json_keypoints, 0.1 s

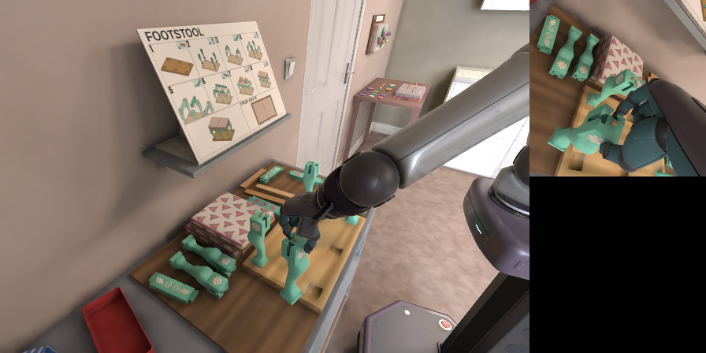R 533 290 247, -7 -8 -99, 90 -43 -3, 19, tips 18 23 124, 17 69 126, 7 45 63, -10 43 56, -22 42 51. Base. Camera 467 678 659, 29 -78 -55, -93 -36 1
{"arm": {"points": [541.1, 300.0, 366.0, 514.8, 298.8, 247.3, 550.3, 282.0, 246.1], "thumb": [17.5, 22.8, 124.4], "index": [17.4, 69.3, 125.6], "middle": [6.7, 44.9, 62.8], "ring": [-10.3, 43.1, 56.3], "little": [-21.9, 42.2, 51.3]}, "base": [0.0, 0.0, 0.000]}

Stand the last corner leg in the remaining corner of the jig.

{"arm": {"points": [530.5, 289.5, 368.1, 512.3, 288.0, 248.9, 531.5, 273.3, 248.6], "thumb": [21.4, 57.9, 111.3], "index": [20.5, 36.1, 111.5], "middle": [6.6, 44.9, 62.7], "ring": [-10.4, 43.3, 56.2], "little": [-21.4, 42.2, 51.2]}}
